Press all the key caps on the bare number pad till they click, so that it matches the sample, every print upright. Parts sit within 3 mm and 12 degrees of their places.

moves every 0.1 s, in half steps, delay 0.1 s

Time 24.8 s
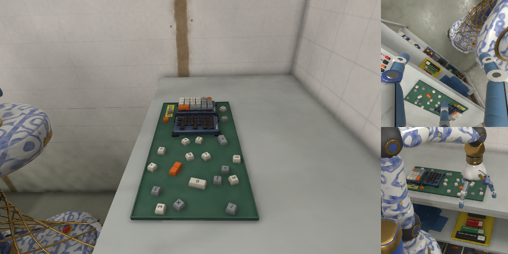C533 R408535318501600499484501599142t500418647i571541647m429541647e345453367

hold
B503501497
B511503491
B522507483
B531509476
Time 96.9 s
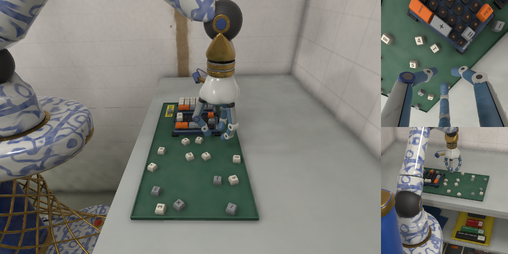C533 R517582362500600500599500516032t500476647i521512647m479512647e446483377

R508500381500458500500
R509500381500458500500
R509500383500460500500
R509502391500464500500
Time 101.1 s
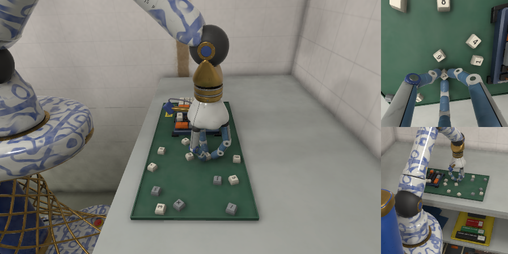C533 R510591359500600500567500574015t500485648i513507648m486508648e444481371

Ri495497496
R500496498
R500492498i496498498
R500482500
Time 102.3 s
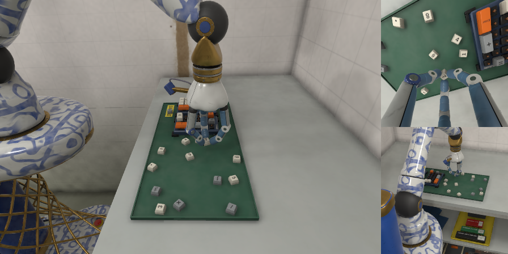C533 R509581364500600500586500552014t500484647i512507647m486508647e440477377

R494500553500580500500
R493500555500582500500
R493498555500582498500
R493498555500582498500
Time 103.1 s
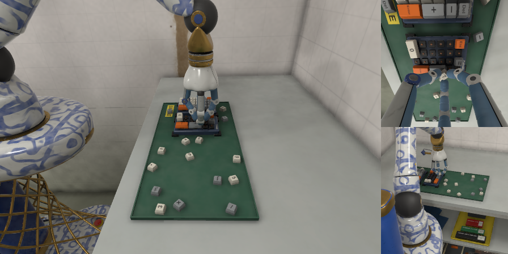C533 R506581389500600500577500436014t500484647i512507647m486508647e436477398

R494500551500574500500
R496500542500560500500
R495500532500546498500
R498504519500530498500
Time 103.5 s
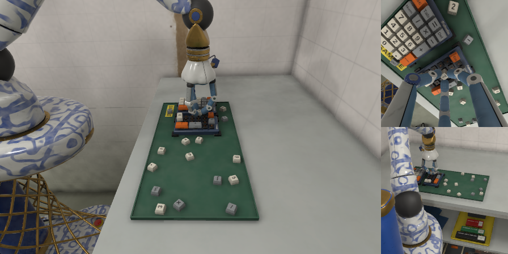C533 R505581399500600500535500406014t500485646i513507646m486508647e434478406

R500510508500514500500
R499510502
R498508500500502500500
R500504500
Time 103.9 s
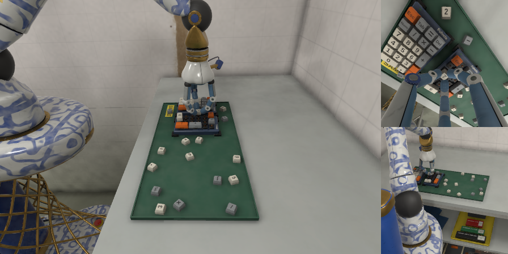C533 R504583401500600500526500403014t500485646i513507646m486508647e434479407

hold
hold
hold
R502502500500494500500
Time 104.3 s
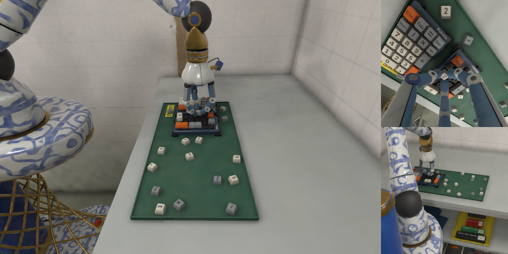C533 R505584401500600500525500403014t500485646i513507646m486508647e434479407

R502506500500492500500
R502506500500494500500
R500506500
hold
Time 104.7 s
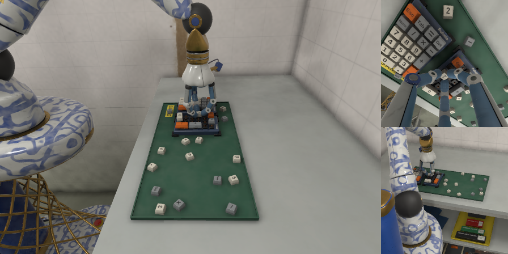C533 R505585401500600500529500404014t500485646i512507646m486508647e435480407

hold
Rt500503499i496498499m504496497
hold
Rt500502499i497499499m503497498
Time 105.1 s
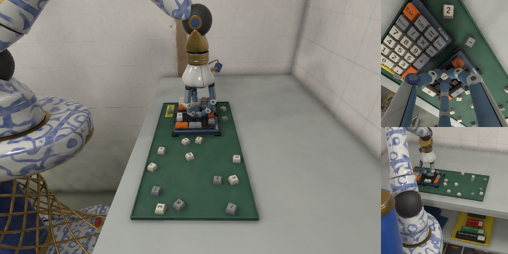C533 R505585401500600500529500404014t500485647i512507647m486508646e435480407

R500498500t500501500i499500500m501499500
Rt500500499i501500500m500501501
Rt500499499i502501499m499501500
Rt500498500m499501500
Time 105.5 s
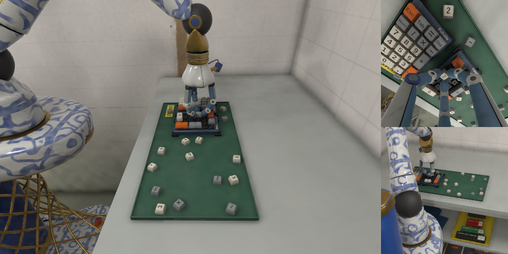C533 R505585401500600500529500404017t500484646i513507647m485509647e435480407

Rt500497500i503501499m498501499
Ri503502500m498501500
hold
R500498500
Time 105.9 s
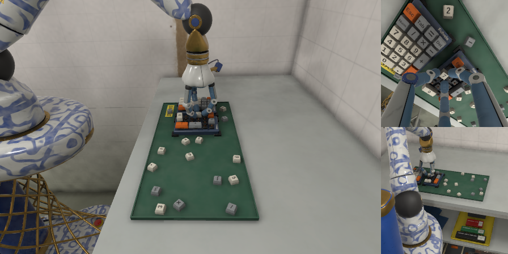C533 R505585401500600500529500404022t500481646i516509646m483510647e435480407

R500494500
R500488500
R500486500
R500486500
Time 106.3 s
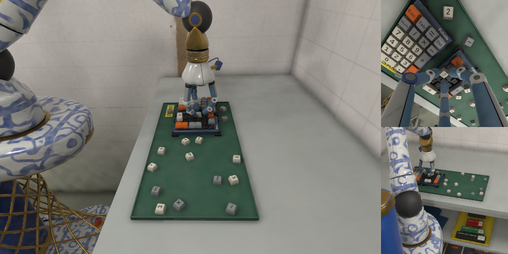C533 R505583401500600500529500404023t500481646i517509646m483510647e434479407

hold
hold
hold
Rt500504501i496498501m505497500
R498500500
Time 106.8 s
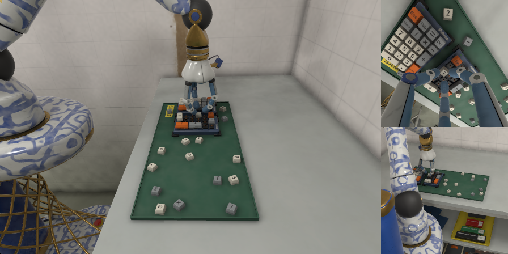C533 R505582401500600500529500404021t500482646i516509646m484510647e434478407

Rt500505500i496498500m505497499
R500500502t500506499i495497499m505497499
Rt500506500i495497500m505497500
R500502500t500505500
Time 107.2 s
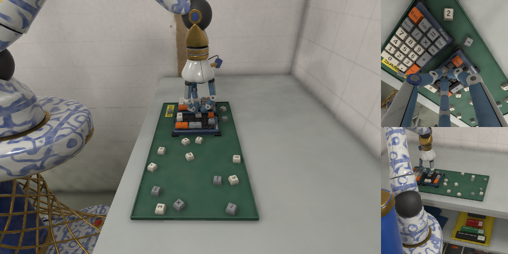C533 R505582402500600500529500404008t500489646i511506647m490506647e434479407

R500504498t500505500i496497500m504497500
R500506498t500505500i495497500m505497500
R500504500500508500500t500501500i498499499m502499499
R500502500500514500500t500504498i494497497m505497497
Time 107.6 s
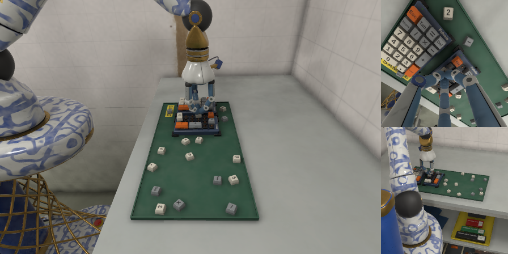C533 R505583401500600500527500404000t500492648i508504648m493504648e434479407

R500502500500516500500t500508496i490494494m510494494
R500502500502516500500i491495495m509494495
R500506500
R500510500500504500500
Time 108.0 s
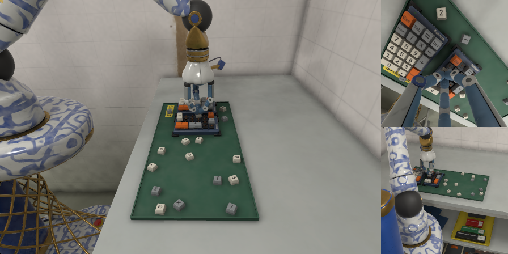C533 R505583401500600500517500401000t500493647i506503647m494504647e434479407

R500512500i491495495m509495495
R500516500t500508496i490495495m510494495
Rt500509495i489494494m511494494
Rt500510495i488494493m512493493
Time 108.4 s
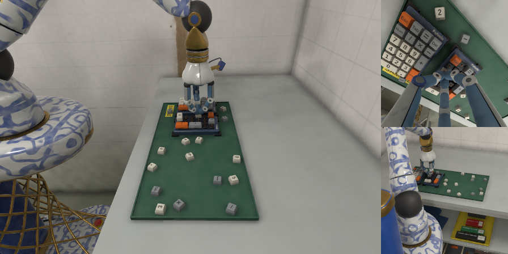C533 R505583401500600500516500401000t500493647i506503646m495503646e435479408

Rt500511494i487493492m513492492
Rt500512494i486492492m514492492
Ri486492491m514492491
R500504500t500506496i492496495m508495495
R500496500t500495499i503502499m496502499
R502490491500498500500t500487499i511507500m488507500
R503488479t500487500i511507500m488507500
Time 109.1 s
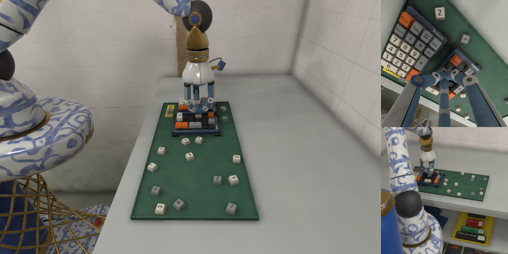C533 R505583401500600500517500401006t500488646i509505645m491505645e434479407

R509494451500498500500
R513498425500496500500i505503501
R519500397500494500500
R522500377500494500500
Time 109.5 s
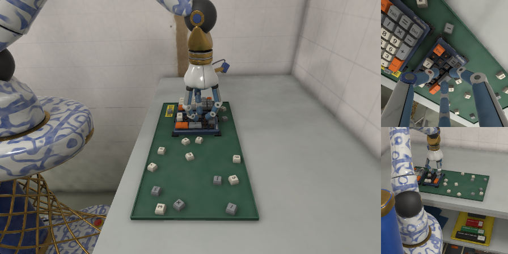C533 R508582385500600500520500402026t500479646i518510646m482510646e438479400

R523500371500494500500
R523500371500494500500e534522443
R522500369498494500500
R522500369498494500500
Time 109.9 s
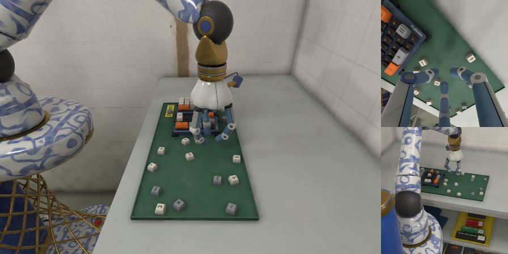C533 R513582356500600500524500403026t500479646i518510647m482510646e446484386

R523500371500494500500
R523500373500494498500
R520502393500494498500
R515506416
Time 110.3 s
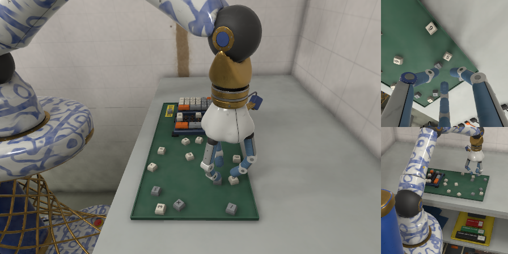C533 R518582329499600500529501404026t500479646i518511647m482510646e452493369

R510516446500498498500
R506524472
R502522489
R501516498
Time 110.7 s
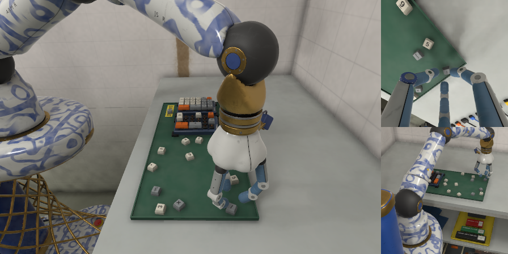C533 R519586321500600500530500405026t500479646i518511647m482510646e455498364

R500510500
hold
hold
hold
R500508500
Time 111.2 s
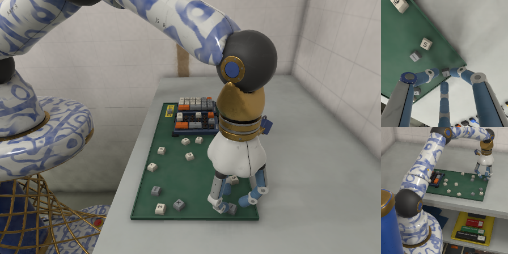C533 R519587321500600500530500405026t500479646i518511647m482510646e455498364

R500518500
R500518500
R498512500
hold
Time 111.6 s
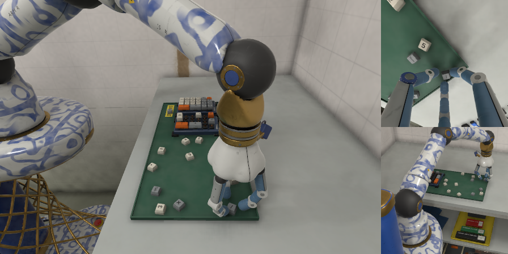C533 R519591321500600500530500405026t500479646i518511647m482510646e455500364

hold
hold
R501500498t500505500i496497500m504498500
hold
R501500498t500505500i495497500
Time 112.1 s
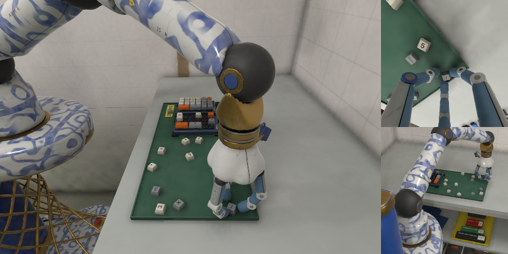C533 R519591321500600500530500405020t500483646i516509647m484509646e456500363

Rt500505500i495498500m504498500
Rt500505500i495498500m504498500
Rt500501500i498499499m501500500
Rt500503498i495497497m504498498
hold
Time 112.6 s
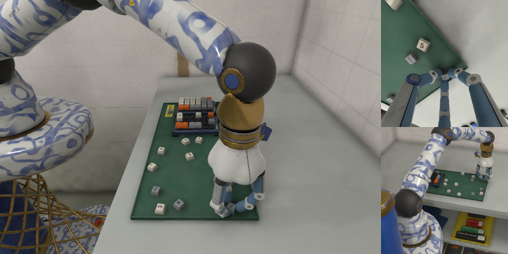C533 R520591321500600500530500405015t500485647i513508647m486508647e456500363

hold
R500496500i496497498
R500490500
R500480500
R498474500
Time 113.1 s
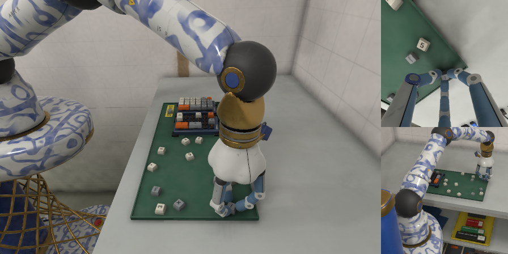C533 R520590321500600500530500405015t500485647i513507647m486508647e455499363

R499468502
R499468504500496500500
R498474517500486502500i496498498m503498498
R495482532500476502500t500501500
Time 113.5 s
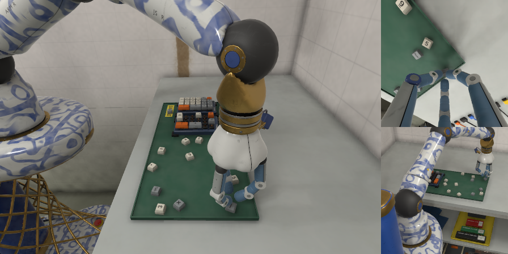C533 R519583322501600500532500405008t500488645i509505645m489507645e453495364

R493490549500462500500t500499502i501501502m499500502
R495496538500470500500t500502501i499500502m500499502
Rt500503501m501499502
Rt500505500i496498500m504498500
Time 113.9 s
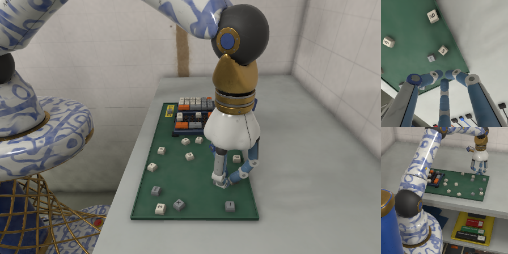C533 R518581329500600500551500414007t500489647i509505647m489506647e451491368

R500500500500500500500t500501500i500499500m501500500
R499498496500502500500t500492500i508504500m494503500
R502498489500508500500t500485500i513507500m489506500
R503500479500516500500i512507500m489506500
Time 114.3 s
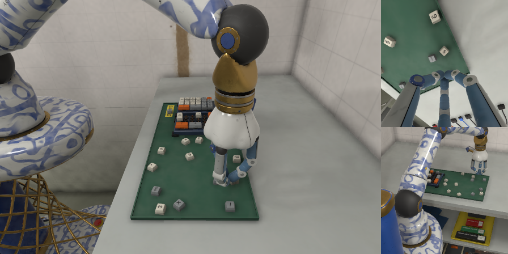C533 R518581329500600500550500413010t500487647i511506646m488507647e452492368

R505500470500524500500t500492500
R506502466500526500500
R503506468500522500500
R503512479500514500500
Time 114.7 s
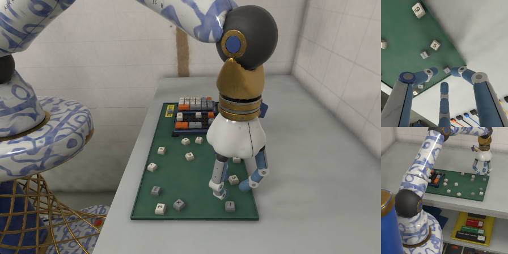C533 R519582322500600500534500406032t500476647i520511647m479512647e454496364

R502518489500508500500
R501516496
R500512500
R500506500
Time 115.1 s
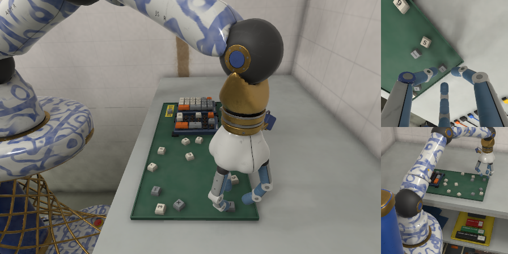C533 R520585320500600500529500404032t500476647i521512647m479512647e455498363

R500502500
hold
hold
R501500512500496500500t500498500i502502500m498501500
R504500526500490500500
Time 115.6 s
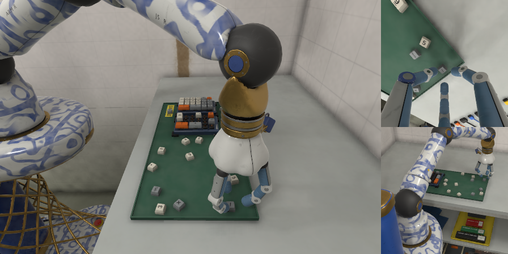C533 R520586320500600500530500405032t500476647i521512647m479512647e455498363

R507500546500482500500t500498500m498501500
R511500561500474500500
R511498565500474500500
R510500559500478500500
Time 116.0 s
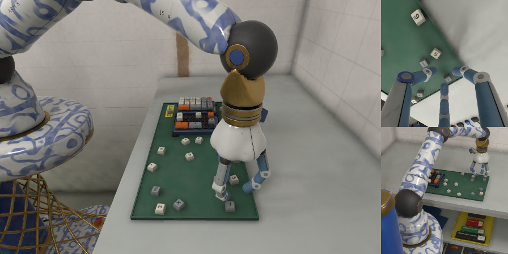C533 R522586331500600500544500410037t500474647i523513647m477513647e454495369

R505504538500484500500
R502506516
R501506506500498500500
R500506502
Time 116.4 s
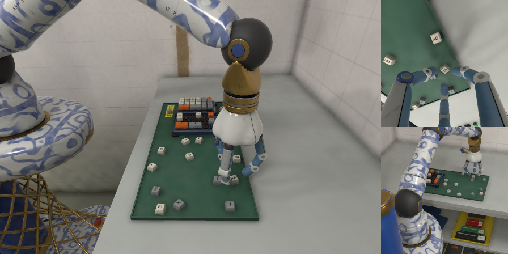C533 R523587338500600500552500415037t500474647i523513647m477513647e454495372

R500504500
hold
hold
R500510500t500503500i498498500m503499500
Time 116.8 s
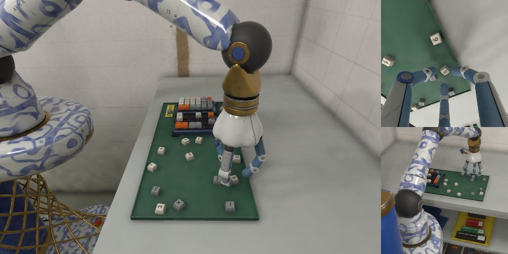C533 R523587338500600500552500415037t500474647i523513647m477513647e454495372

R502518500t500506500i496497500m505498500
R502518500i496497500
R500512500t500506500i495498500m504497500
Rt500506500i495498500m504497500
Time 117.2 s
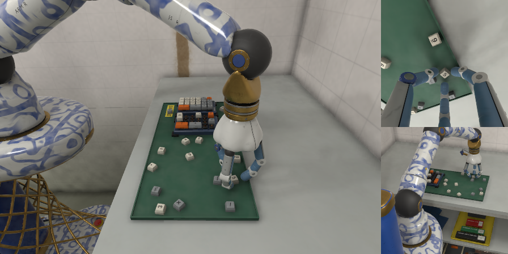C533 R523591338500600500552500415028t500479647i519511647m481511647e455497371

Rt500505500i495498500m504497500
R500500500t500506500i495497500m505497500
Rt500505500i495497500m505497500
Ri498498500m502499500
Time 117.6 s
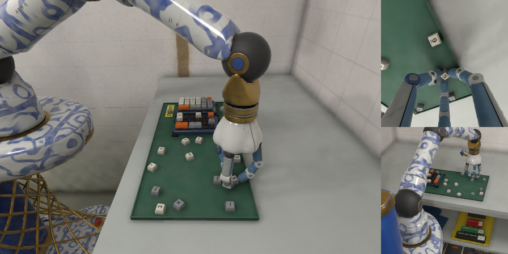C533 R523591338500600500552500415016t500486647i514509647m485508647e455497372

Rt500503498i496497497m505497497
R500500500i495497497
R500496500
R500490500t500503498i496498498m504498498
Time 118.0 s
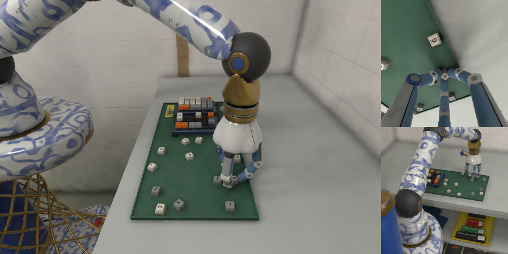C533 R523591338500600500552500415014t500486647i514508647m486508647e455497372

R500482500
R500476500
R498470500
R499468504
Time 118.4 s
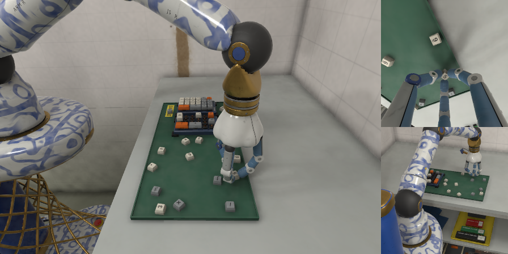C533 R523586338500600500552500415014t500486646i514508647m486508647e454494372

R495474514500502500500
R490482525500504500500
R481490542500506502500
R477494557500508502500
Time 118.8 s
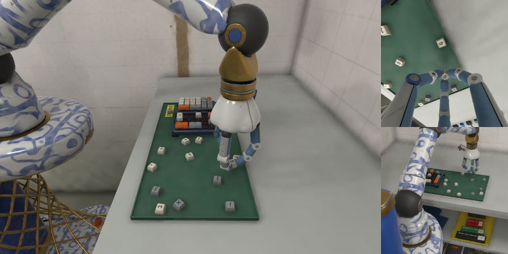C533 R521582344500600500550500413014t500486646i514508647m486508647e451490376

R473498568500510500500
R469500575500512500500
R467498578500512500500
R469498577500512502500
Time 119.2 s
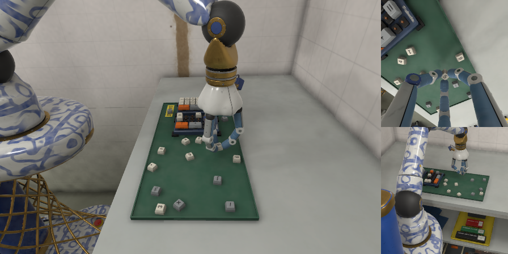C533 R514581360501600500543499410014t500486646i514508647m486508647e445482385

R469500577502512501500
R469500577502512500500e470480546
R469498577500512500500
R470498579500512502500i495499498
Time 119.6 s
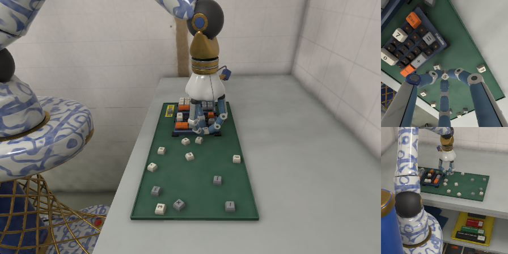C533 R507581378501600500534500406014t500486646i514508647m486508647e438478395

R471500575500510502500
R472500571500510500500
R477500557500508500500
R483500541500506502500
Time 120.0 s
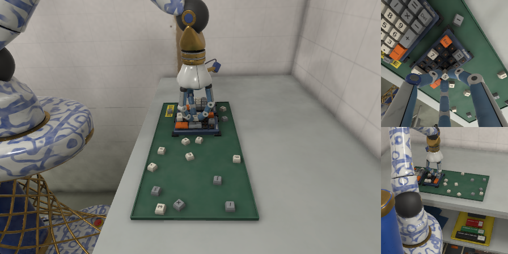C533 R501581393500600500527500404015t500486646i513508647m486508647e432475402

R490504525
R495508514
R499510504
R500508500
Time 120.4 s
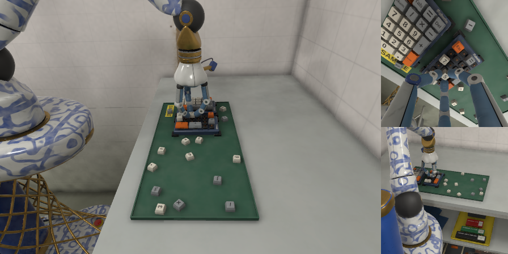C533 R500583396499600500526500403015t500486646i513508647m486508647e432476404

R500504500
hold
hold
R500502500500504498500
R500506502500506498500
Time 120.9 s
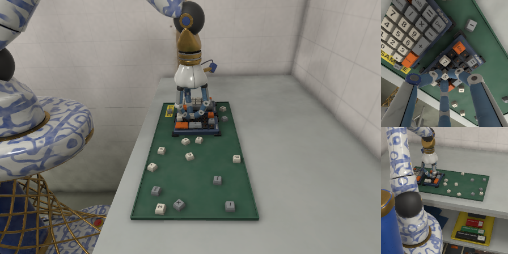C533 R500584397500600500525500403015t500486646i513508647m486508647e432476404

R500508502500504500500
R500506500
hold
hold
